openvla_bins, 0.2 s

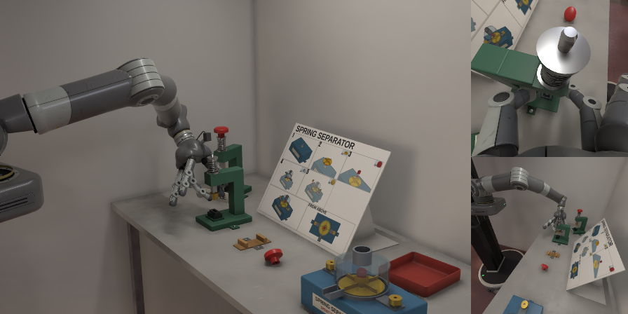R -67 103 1892, 47 83 -30, -73 17 -66, 23, tips 0 -25 175, 30 125 157, 0 21 178, -30 124 157. Base. Camera 1528, -3 -96 -27

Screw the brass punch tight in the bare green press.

128 128 128 127 104 121 12 128 127 128 128 128 128 128 127 128 128 128 128 128 128 128
